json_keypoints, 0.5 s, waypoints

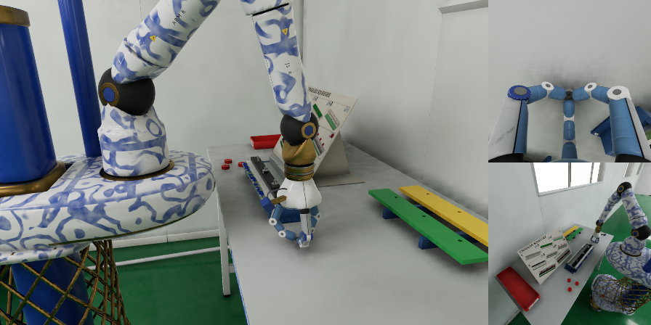R 392 -125 10, 0 0 -100, 1 100 0, 12, tips 0 -15 132, 11 7 132, -13 6 133. Base. Camera 176 -765 406, 15 94 -30, 98 -17 -4
{"arm": {"points": [391.4, -125.1, 130.4, 391.8, -141.0, 10.3, 392.0, -109.0, 10.4], "thumb": [0.0, -14.9, 132.2], "index": [10.8, 7.1, 131.6], "middle": [-12.8, 6.1, 132.9]}, "base": [0.0, 0.0, 0.000]}

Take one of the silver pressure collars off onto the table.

{"arm": {"points": [391.5, -124.3, 121.7, 392.0, -134.1, 1.7, 392.1, -114.1, 1.8], "thumb": [0.0, -11.4, 130.0], "index": [6.8, 5.1, 129.6], "middle": [-5.8, 2.1, 127.9]}, "base": [0.1, 0.0, 0.000]}
